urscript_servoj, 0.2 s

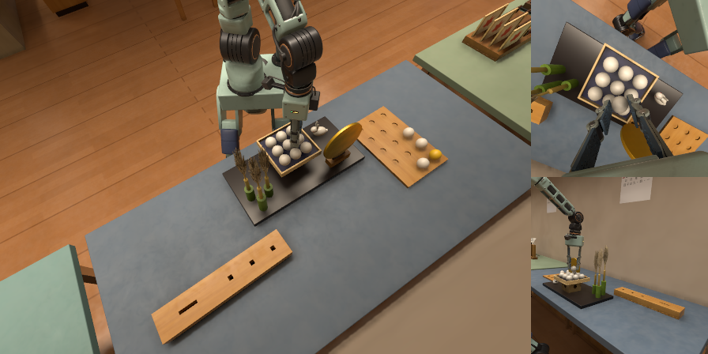R joints 16 1 47 124 -1 56 -48, 327 171 159, -1 0 -100, -98 20 1, 35. Torso joints 276. Base. Camera 792 139 772, -47 -8 -88, -2 100 -8
servoj([0.2869, 0.0154, 0.8147, 2.1676, -0.0104, 0.9709, -0.8344])
rq_move(191)
set_torso([0.276])
set_base([0.000, 0.000, 0.0000])

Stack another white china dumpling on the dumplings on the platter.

servoj([0.2789, 0.0337, 0.8178, 2.1794, -0.0270, 0.9467, -0.8133])
rq_move(200)
